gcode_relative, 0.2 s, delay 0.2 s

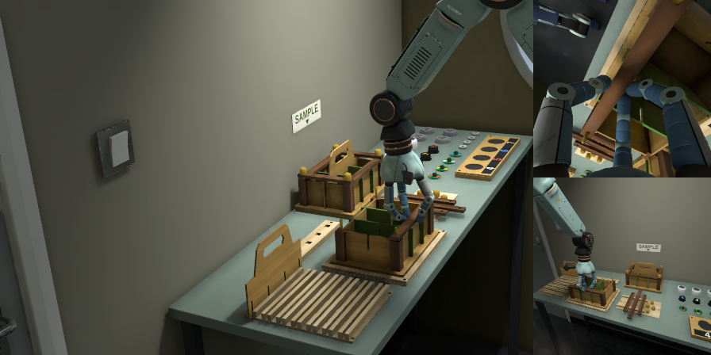R 379 -54 98, -15 3 -99, 98 -11 -15, 17, tips 0 -24 147, 10 9 144, -10 9 144. Base. Camera 14 1422 772, 40 -85 -35, -91 -40 -8

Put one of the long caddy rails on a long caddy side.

G91 G1 X0.0 Y0.0 Z0.0 A0.0 B0.0 C0.0 S38.6
M100 (index) 1.6 0.9 0.5
M100 (middle) -1.6 0.9 0.4
